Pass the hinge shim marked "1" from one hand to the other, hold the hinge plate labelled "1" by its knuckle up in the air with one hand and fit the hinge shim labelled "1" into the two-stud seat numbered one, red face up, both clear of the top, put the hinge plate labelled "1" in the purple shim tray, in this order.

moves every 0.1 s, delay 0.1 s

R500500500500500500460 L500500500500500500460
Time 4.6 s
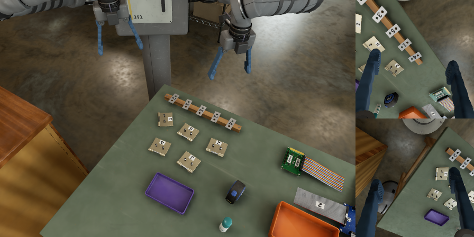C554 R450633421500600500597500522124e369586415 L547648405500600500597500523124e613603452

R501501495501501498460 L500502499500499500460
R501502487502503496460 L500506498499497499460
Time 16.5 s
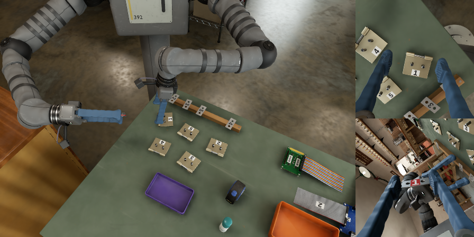C554 R454654362599514503486592535054e348642433 L480691393473596497491500600084e576638418

L497512507
R500500500
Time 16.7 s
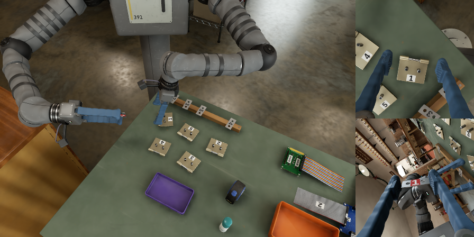C554 R454654362599514501486593533054e347642433 L479692394470595498492500600084e578641420

hold
hold
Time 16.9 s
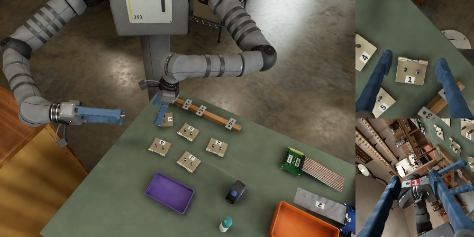C554 R454654362599514501486594533054e347643434 L479692394469595498492500600084e578642420

R500500500497500500500 L500505499
R500500500493501500500 L500511499
R500500499487503499500 L500517499
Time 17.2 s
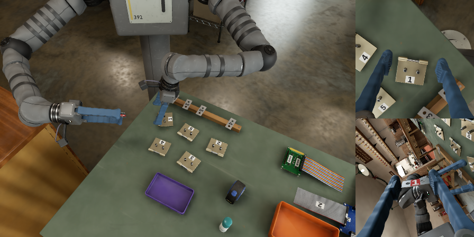C554 R454654362599514501486595530054e347643434 L479694394469595498492500600084e578642420

R500500499482504499500 L500520500499501500500
R500500499479505500500 L500519500
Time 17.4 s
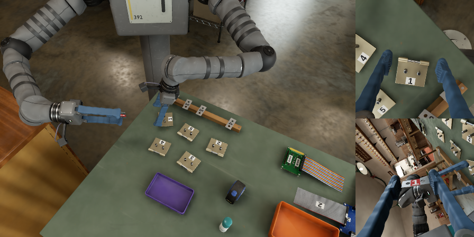C554 R454654362599513498487596523054e346644435 L479696394469595498492500600084e578644421

R500500499477506500500 L500515500
R500500499477506501500 L500511500500500500500
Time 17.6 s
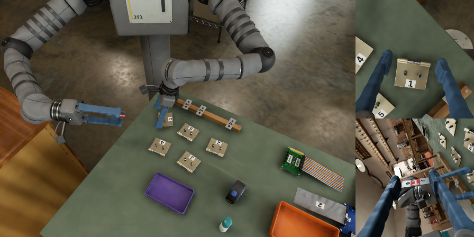C554 R454654362599513493488599511054e345645438 L479700394469595497493500600084e578646422

R500499499478505501500 L500508500500500500470
R500499499482504501500
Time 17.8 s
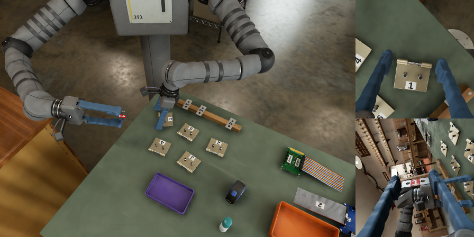C554 R454654362599512488487599497054e344647440 L479701394469595498493500600084e578646422

R500500500487503501500 L500502500
R500500500492502500500
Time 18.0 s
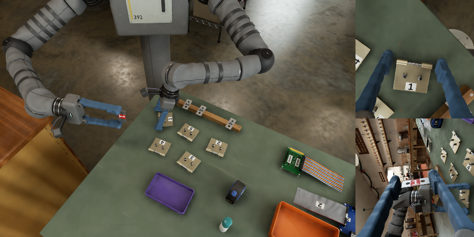C554 R454653362598511484487598485054e343648441 L479702394469595498493500600069e578647422

hold
hold
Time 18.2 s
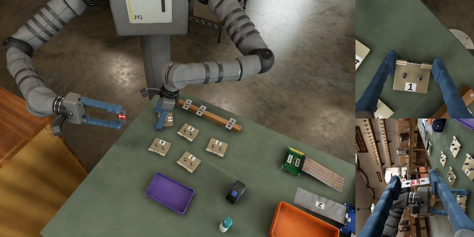C554 R454654362598511483486598483054e343648442 L479702394469595498493500600069e578647422

R500500500500500500500
hold
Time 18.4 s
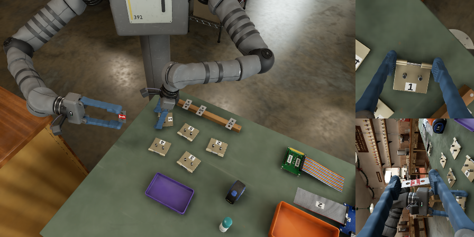C554 R454654362598511483486598482054e343648442 L479702394469595498493500600069e578647422

R500500500
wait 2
R500500500498501500500 L500495500
R500500500496501501500 L500488500
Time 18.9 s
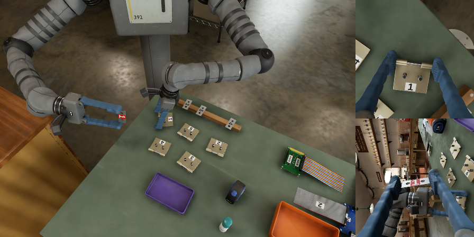C554 R454654361598510482486597481054e343648442 L479702394469595498493500600069e578647422

R500500500492502501500 L500478498500498500500
R500500500489503502500 L501473495501495499500
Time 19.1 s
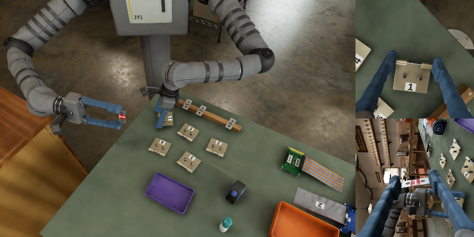C554 R454654362598511481485597478054e343648443 L479699394469595497492500600069e578645421

R500500499487504502500 L502476490502490498500e494490492
R500499499486504502500 L502481486503485497500
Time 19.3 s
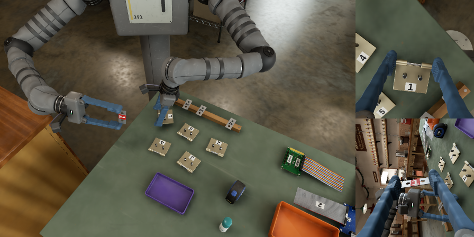C554 R454654361597510478483594469054e342649444 L480694392471595497485499599069e578643420

R500499499486504503500 L502487482504481496500
R499500499486504503500 L502490480504479495500
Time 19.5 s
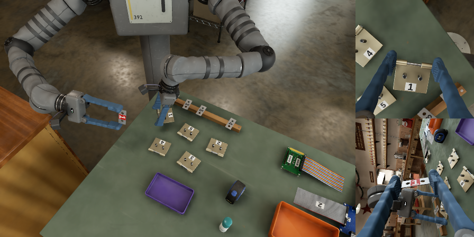C554 R454653361596510475482591464054e342650445 L480692390472596496477497597069e576642419

R499500500486504503500 L502491479504478495500
R499500500486504503500 L503492480504478496500
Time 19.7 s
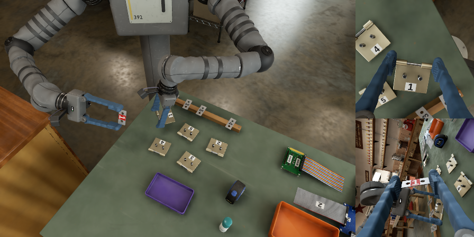C554 R453654361596509472479588457054e341651446 L480691386476597495464495593069e574640417

R500499500486504503500 L503492479503477496500
R500500499486504504500 L503491479502477496500
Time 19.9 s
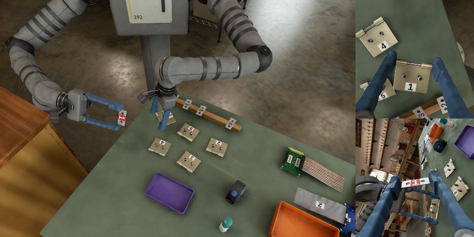C554 R453653361595509469476583450054e341651448 L481689383479598494451494587069e572639415

R500500499486504504500 L502492480502478496500
R499499499486504504500 L503492479502478496500
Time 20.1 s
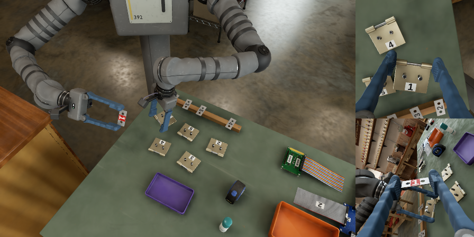C554 R453653361594508466473578443054e341652449 L481688379482598493440494580069e570637414

R500499500487504504500 L503492479502478496500
R500500500487504505500 L503491479501477496500
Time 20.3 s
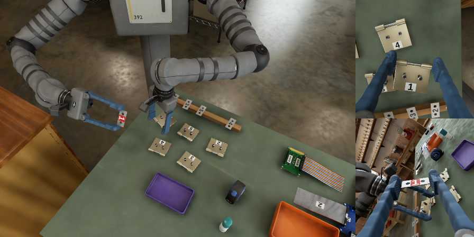C554 R453653361593507463470572438054e340653450 L482687375485599493430495571069e567636412

R500500500487504505500 L503491480501477496500
R499500500486504505500 L502491480500478496500
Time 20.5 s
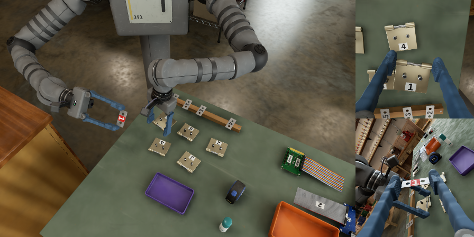C554 R453653361592507460466566433054e340653450 L482685372488599491420496560069e565634411

R499500499486505505500 L503492480500478497500e487485492
R499499499487505505500 L503491479500478497500e488484492
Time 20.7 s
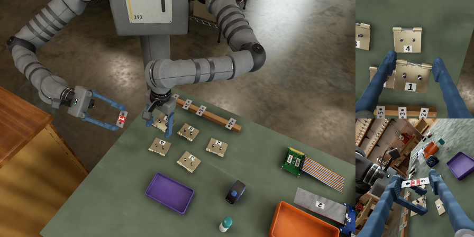C554 R453653361590506457462559429054e340653452 L483684368492599490413498549069e563632410

R500499500487504505500 L503491479500477497500e488482493
R500500500487504505500 L503491480499477497500e487481493
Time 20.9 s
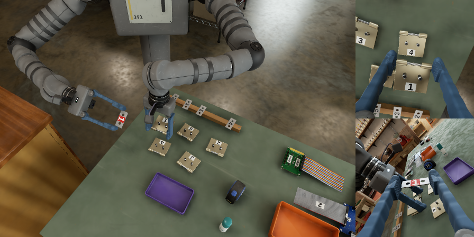C554 R453653361589506454458552426054e339653452 L484683365495599490407499537069e561629408

R500500500487504506500 L502492480499477497500e487483493
R499499499487505506500 L503491480498478497500
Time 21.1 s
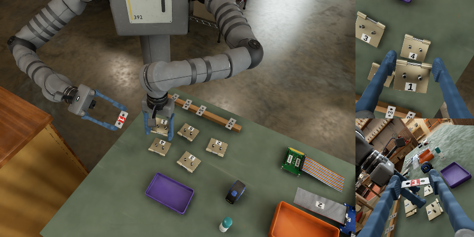C554 R453653361588505452455545423054e339654453 L484681361498599488403501523069e558626407

R499499499487505506500 L503491479498478498500e486486494
R500500500487505506500 L503491479498478498500e486484495
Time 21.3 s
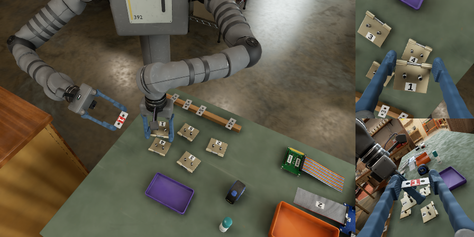C554 R453653360586504449451537421054e339653453 L484680358501599488401503510069e556624406

R500500500488505507500 L503491479497477498500e485484495
R500500500488504507500 L503491479497477497500e484483495
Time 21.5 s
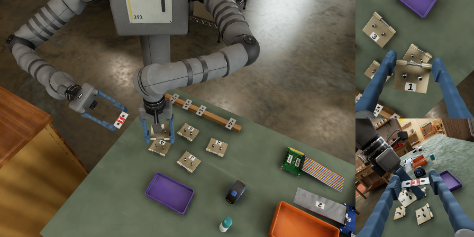C554 R453653360584503445446527420054e338652453 L485678353505599486400504493069e553621405

R499499500488504507500 L503491480497477497500e483483495
R500500500488504507500 L503491480496478498500e483484496
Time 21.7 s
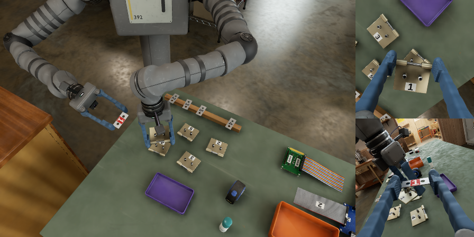C554 R453653360582503443444519420054e337649453 L486677349509599486402506479069e550618404

R500499500488505508500e491459485 L502491480496478498500e483485497
R499499500489505507500e493461485 L503491479495478498500e483485497
